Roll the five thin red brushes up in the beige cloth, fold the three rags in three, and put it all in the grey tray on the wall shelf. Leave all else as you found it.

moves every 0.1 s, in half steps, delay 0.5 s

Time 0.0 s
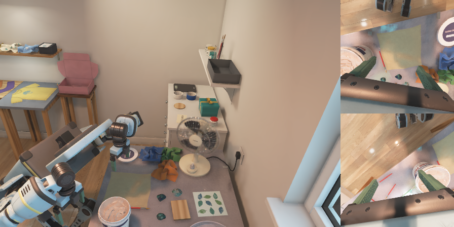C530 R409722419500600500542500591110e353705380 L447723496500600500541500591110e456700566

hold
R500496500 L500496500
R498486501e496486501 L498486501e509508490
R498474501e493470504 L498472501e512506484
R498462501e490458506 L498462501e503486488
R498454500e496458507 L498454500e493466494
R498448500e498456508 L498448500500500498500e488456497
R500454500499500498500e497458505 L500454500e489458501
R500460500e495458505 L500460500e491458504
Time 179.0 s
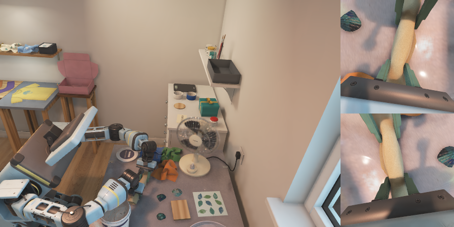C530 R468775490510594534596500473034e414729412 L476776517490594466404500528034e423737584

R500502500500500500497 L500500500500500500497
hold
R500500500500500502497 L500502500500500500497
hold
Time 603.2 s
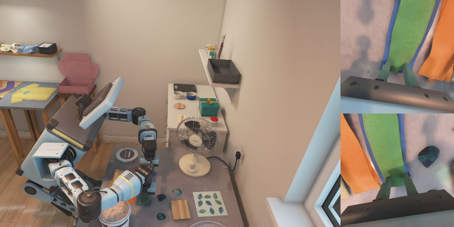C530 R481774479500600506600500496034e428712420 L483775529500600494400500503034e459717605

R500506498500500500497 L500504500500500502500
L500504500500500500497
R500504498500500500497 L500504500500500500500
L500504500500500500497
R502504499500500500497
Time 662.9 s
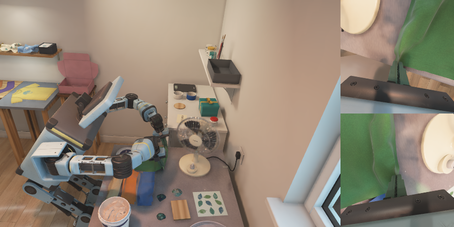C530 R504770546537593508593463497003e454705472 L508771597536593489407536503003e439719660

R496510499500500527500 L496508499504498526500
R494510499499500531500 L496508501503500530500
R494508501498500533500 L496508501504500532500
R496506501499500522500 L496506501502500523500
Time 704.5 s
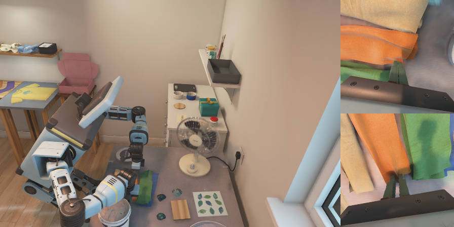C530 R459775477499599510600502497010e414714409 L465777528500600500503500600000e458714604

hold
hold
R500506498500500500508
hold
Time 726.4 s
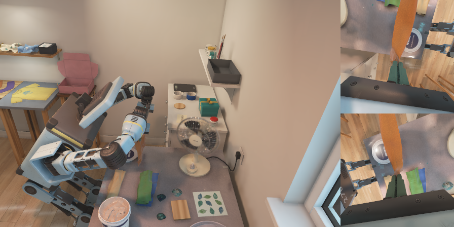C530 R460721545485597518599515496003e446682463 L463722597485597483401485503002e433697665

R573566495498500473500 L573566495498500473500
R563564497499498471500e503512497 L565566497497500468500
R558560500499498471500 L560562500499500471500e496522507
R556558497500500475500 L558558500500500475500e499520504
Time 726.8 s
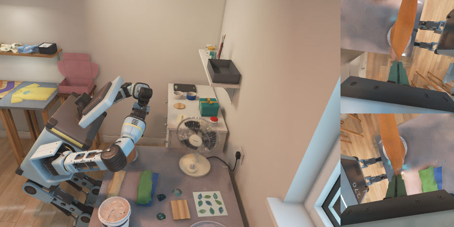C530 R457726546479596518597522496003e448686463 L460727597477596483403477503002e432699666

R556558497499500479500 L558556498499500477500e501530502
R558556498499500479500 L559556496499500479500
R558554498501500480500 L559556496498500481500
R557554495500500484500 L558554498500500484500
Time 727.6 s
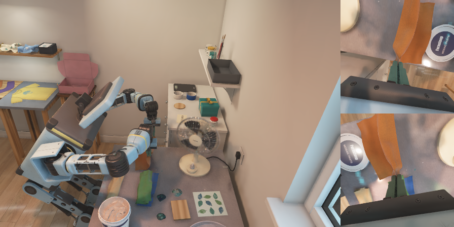C530 R484752545512598517599488497003e451695463 L487753596511598482401511504002e435711665

L500498500
hold
hold
hold
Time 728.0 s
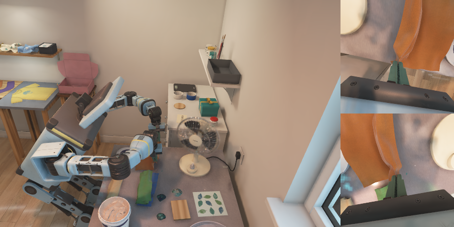C530 R492758544518597517598483497003e452699464 L494759596516597482401517504002e436714663

hold
R502502499 L502502500500500498500
R516512500500500498500 L516512500501500496500
R531522501499500494500 L531522499499500494500
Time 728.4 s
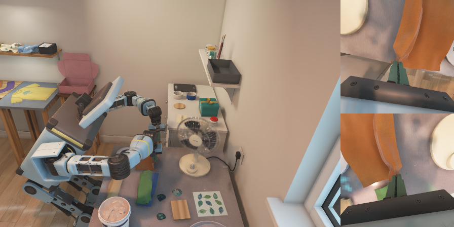C530 R492758544518597517598483497003e452699464 L494759596516597482401517504002e436714663

R539528501500500492500 L539528499499500494500
R539528499500500492500 L537528501499500494500
R535528498500500492500 L537526501500500492500
R533526500500500492500 L535526500500500492500
R533526500499500494500 L532526497500500492500
R531524499499500494500 L530524497500500492500
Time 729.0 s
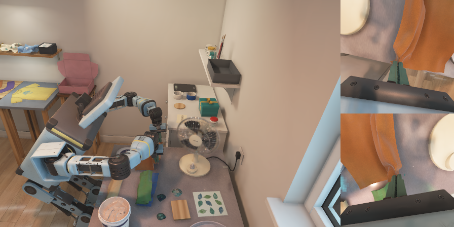C530 R496761544520597517598480497003e452702466 L499762596519597482402520503002e438716662

R527522498 L527522500
R523522499 L525522500
R523520499500500498500 L523520499
R521518499 L521518499
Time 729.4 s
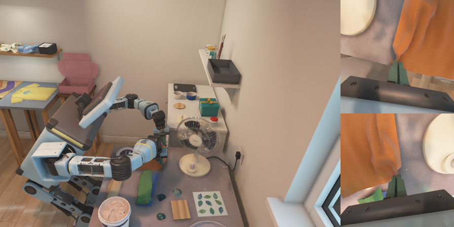C530 R504767544525595517597475497002e453706469 L506768596524596482403525504002e440719659

R511512499 L513512499
R504504499
hold
hold
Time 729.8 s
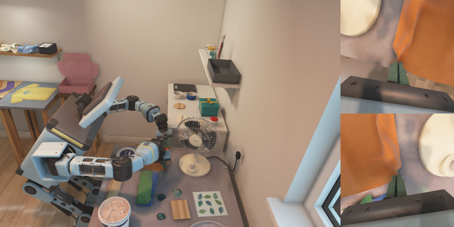C530 R509772544527595516596473497002e454709471 L512773595526595482404527504002e441722657

hold
R500498500500500500540 L500498500500500500540
R502496500500500500540 L502496500500500500540
R502492500500500500536 L502492500500500500535
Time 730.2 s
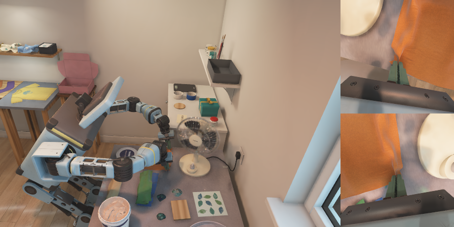C530 R512774544528595516596472497002e454710472 L514775595526595482404527504002e442722656

R502488500 L502490500e502488499
R498482500500500502500 L498482500
R494474501 L494474499500500502500
R492472500500500502500 L492472500
R492474500501500502500 L492474500499500504500
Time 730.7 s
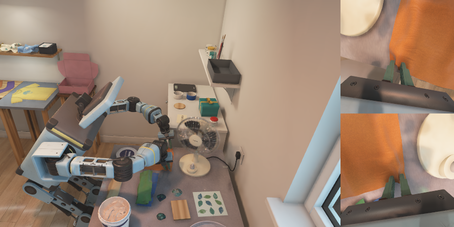C530 R512774544528595516596472497030e454710472 L515774595526595482404527504031e442722655

R485480501501500506500 L485478501501500506500
R479484501500500510500 L479484501500500510500
R477486502499500512500 L475488502501500513500
R477490501501500513500e498486500 L477490501501500511500
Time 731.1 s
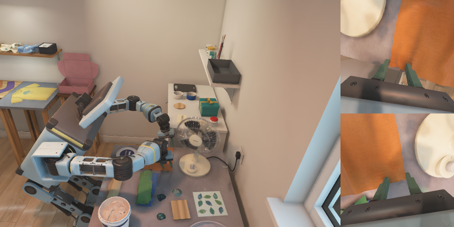C530 R511769544527595516596473497044e454707471 L514770595525595482404527504044e442719656

R485494501e499492498 L486492499501500506500
hold
hold
hold
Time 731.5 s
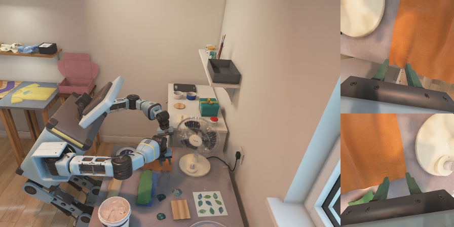C530 R508765544522596516598478497044e454705471 L510766595520596482402521503044e442717656

R494514501496502507500 L492514500504498507500
R485530502492502515500 L484530500509498513500
R482538506492500517500 L482538500511500515500
R484534506492500517500 L482534500509500515500
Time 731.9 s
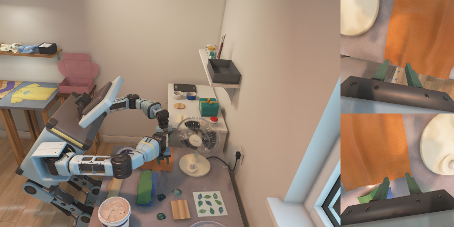C530 R505764544518597517598483497044e453704471 L508765595516597482402517504044e442716656

R489526503493502513500 L486526499507500512500
R493520502496500509500 L494520501506500510500
R498516500496500507500 L496516501504500507500
R498514500497500505500 L498514500502500507500
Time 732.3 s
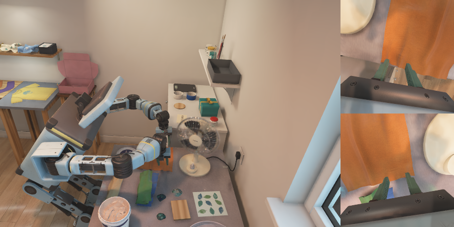C530 R503768545511598513599489497044e454707475 L506769595511598486401511503044e443718654

R498512500 L498512500
R500510500500500502500 L500510500
R500508500 L500508502
R500506500 L500506502
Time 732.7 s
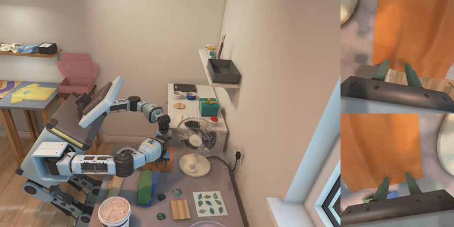C530 R501773545502600509600498497044e454710479 L503774595502600491400502504044e445719651

R500506500
L500506500
hold
hold
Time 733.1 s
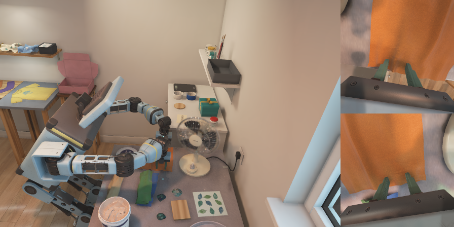C530 R501775545500600508600500497044e454711480 L503776595500600492400500504044e446720651

R500506500500500500497 L500506500500500500497
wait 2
R500506500500500500497 L500506502500498502497
hold
R502506500500500500497 L500506500500500500497
hold
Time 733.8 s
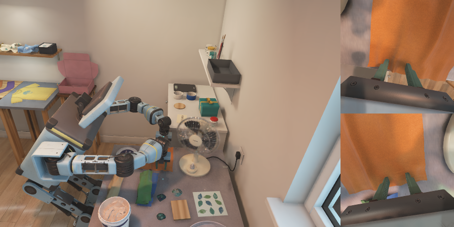C530 R501775545500600508600500497041e454711480 L503776595500600492400500504041e446720651

R500506500500500500497 L500506500500500500497
hold
R500506500500500500497 L502506500500500500497
hold
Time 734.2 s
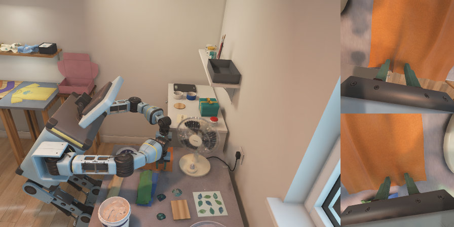C530 R501775545500600508600500497035e454711480 L503776595500600492400500503036e446720651

R500506500500500500497 L500506502500500502497
hold
R502506500500500500497 L500506500500500500497
hold
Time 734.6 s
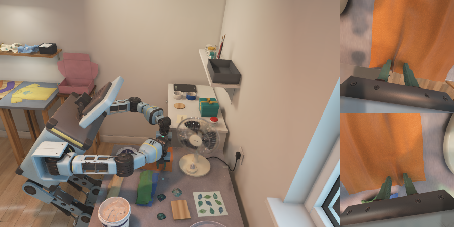C530 R501775546500600508600500497030e455711480 L503776595500600492400500503030e446720650

R500506500500500500497 L500506500500500500497
hold
R500506498500500500497 L500506500500500502497
hold
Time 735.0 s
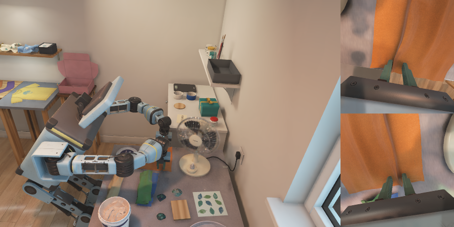C530 R501775546500600508600500497024e454711480 L503776595500600492400500503024e446720650

R502506499500500500497 L500506502500500500497
hold
R500506500500500500497 L500506500500500500497
hold
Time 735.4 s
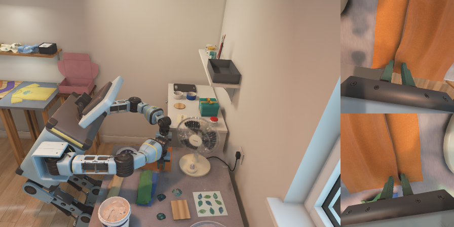C530 R501775546501600508600500497018e455711480 L503776595500600492400500503019e446720650

R500506500500500500497 L500506500500500502497
hold
R500506500500500502497 L500506500500500500497
hold
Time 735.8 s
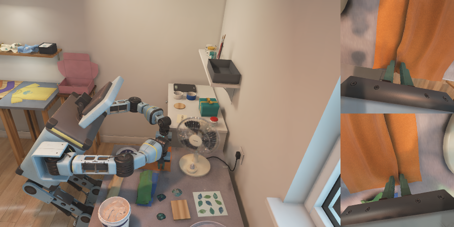C530 R501775545501600508600500497012e454711480 L503776595500600492400500503013e446720651

R500506500500500500497 L500506502500500500497
hold
hold
hold
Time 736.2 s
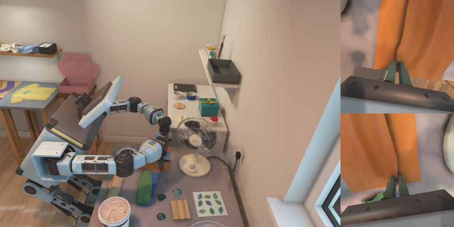C530 R501775546501600508600500497004e455711480 L503776595500600492400500503005e446720650

hold
R498494500500500500505 L498496501500500502505
R496482499 L496484501
R494470501502500500500 L494472501
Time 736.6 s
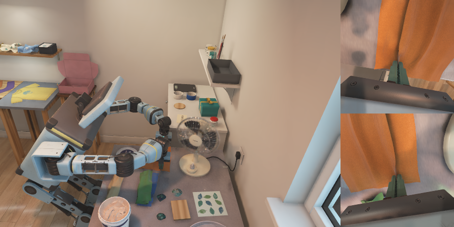C530 R501775546501600508600500497002e454711480 L503776595500600492400500503003e446720651

R489464501 L489464501
R485458501502500500500 L485458501498500500500
R482454500502500500500 L482452500
R479448501504500501500 L479448501496500501500
R477444502 L477444501e490472516
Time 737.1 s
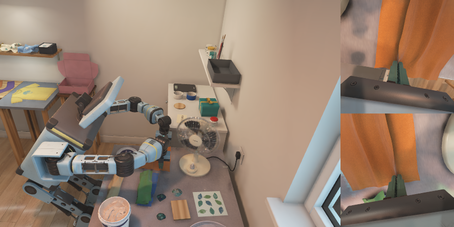C530 R500772546500600508600500497002e454709479 L502773595499600492400499503003e445719651

R475444500504500501500e495464480 L475444500496500501500e490470514
R473444500 L473442500
R474440498504500499500 L473442500498500501500
R471442499 L474442498496500501500
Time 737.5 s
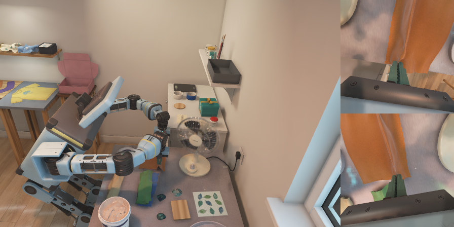C530 R496762546500599510600500497002e454704476 L498763596500600490400500503003e444715654

R472442497502500500500 L472442497
R472442497504500501500 L470442497498500500500
R469446490 L467446490498500500500
R467454482502500500500 L467452482496500501500
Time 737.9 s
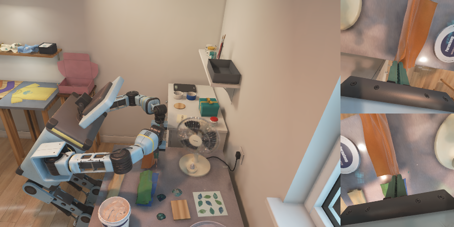C530 R491750546500599513600500497002e452697471 L493751595499599488400500503003e441709657

R465466469502500500500 L465466467
R463478456 L462478454
R461486443 L461488443
R456492436 L458494436e519484474
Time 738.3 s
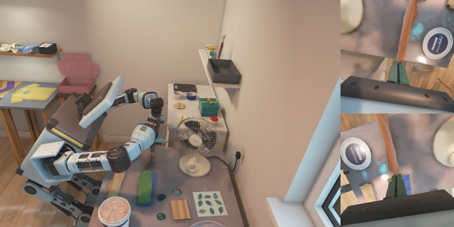C530 R484738544501599515600500497002e450691467 L486739594500599486400500503003e439705659

R457496434 L457496434e518482469
R457496434e467496432 L457496434
R459496434e463494433 L459496434
R462496435 L461496433
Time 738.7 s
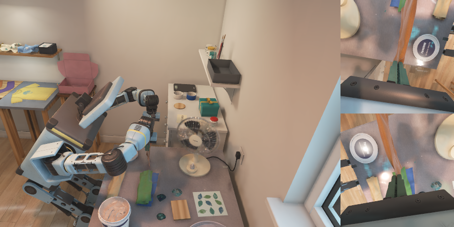C530 R476732535501599516600500497002e447688456 L478733585499599484400500503003e441702656

R467500434 L465498432
R470502431 L471502433
R474502432 L474502432
R476502432 L476504432
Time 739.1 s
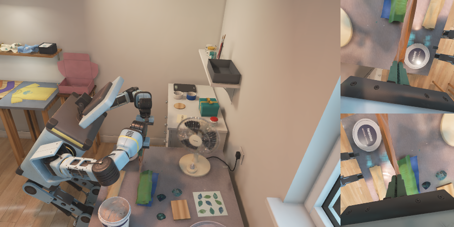C530 R467731521501599516600499497002e440687441 L469732571499599484400500503003e445699649

R476504430 L476504432
R477504433 L477504433
R479504435e449512455 L479504435
R481504442 L481504442
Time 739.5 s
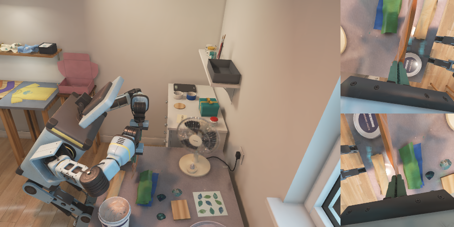C530 R460731507501599516600500497002e431690427 L462732556499599484400500503003e450697638

R485506451 L485506451
R489508460 L489508460e505494464
R491508469 L491510469e502494474
R494508476 L494508476
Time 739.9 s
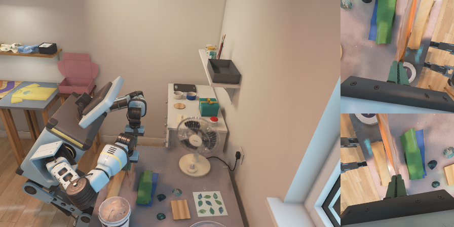C530 R456732492501599516600500497002e420694416 L458733542499599484400499504003e454695625

R496504484 L496504484
R499502496
L500500500
hold
